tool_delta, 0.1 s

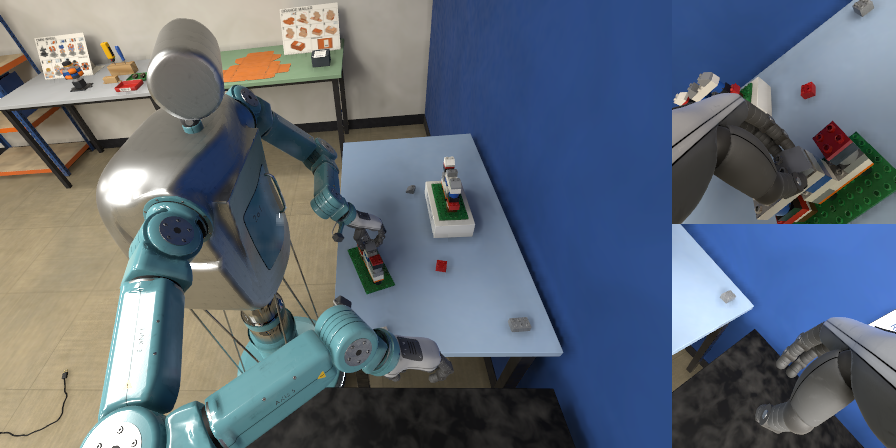R 66 636 250, 0 100 0, 100 0 9, 47, tips 15 16 124, 21 78 125, 4 78 125. L 14 793 699, 0 100 1, -96 0 -28, 26, tips 15 -25 124, 20 -66 125, 3 -66 125. Base. Camera 926, -8 70 71, 99 11 0

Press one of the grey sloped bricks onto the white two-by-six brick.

R500500500500500500501t500500500i500500500 L500499505500500500485t502475492i500517494m501509497 B500500500
